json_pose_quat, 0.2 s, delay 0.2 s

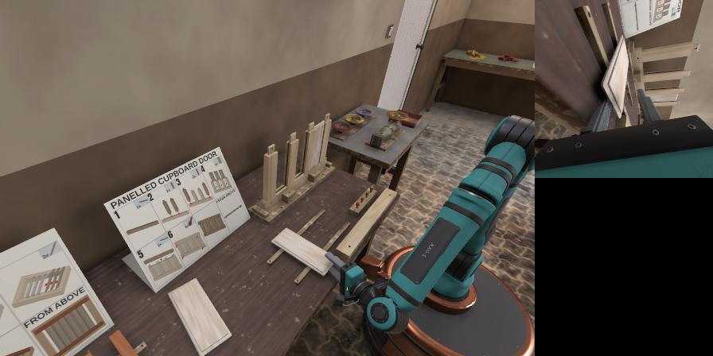R 396 485 35, 92 -35 -17, 18 0 98, 45. Base. Camera 195 1075 774, 51 -64 -58, -77 -64 3
{"arm": {"position": [0.396, 0.485, 0.035], "rotation": [0.542, 0.617, 0.454, 0.347], "gripper": 0.045}, "base": [0.000, 0.000, 0.000]}

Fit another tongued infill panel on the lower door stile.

{"arm": {"position": [0.400, 0.485, 0.038], "rotation": [0.553, 0.608, 0.440, 0.362], "gripper": 0.000}}
